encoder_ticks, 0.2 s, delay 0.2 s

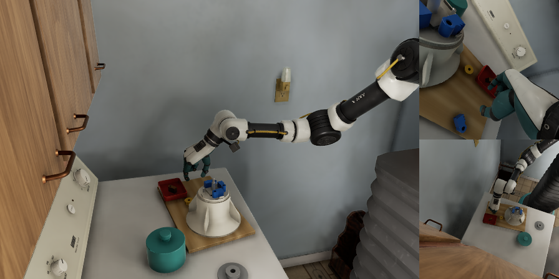R joints 13 40 81 39 -57 -21, 497 -516 68, 4 -22 -98, 98 19 0, 27, tips 15 18 124, 15 76 125, 7 44 74, -10 40 66, -22 39 59. Torso joints 459. Base. Camera 693 428 634, -23 -88 -40, -97 26 0
2192,2502,2973,2491,1397,1809,27,15,18,124,15,76,125,7,44,74,-10,40,66,-22,39,59,459,0,0,2048

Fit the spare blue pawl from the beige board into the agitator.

2122,2626,2981,2853,1407,1388,26,15,18,124,15,76,125,7,44,74,-10,40,66,-21,39,59,459,0,0,2048
